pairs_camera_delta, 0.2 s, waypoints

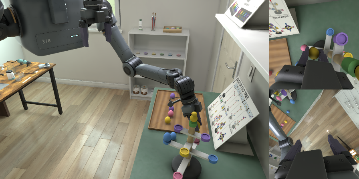R -149 -194 808, 1 88 48, -76 32 -56, 94. L 290 170 944, 36 90 24, -54 41 -74, 35. Base. Camera 816, -1 -88 -48

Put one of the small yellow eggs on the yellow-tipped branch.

L: position x=+0 y=+4 z=+3 grip=-14 | base forward=+0 left=+0 turn_left=+0.0
